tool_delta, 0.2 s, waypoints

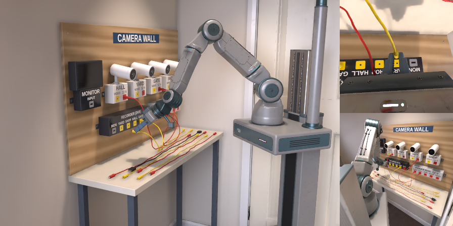R -149 391 1623, -72 66 21, -28 0 -96, 11. Base. Camera 542, 0 19 98, 100 0 0

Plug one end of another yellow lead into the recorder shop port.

R490452500516500515489 B500500499
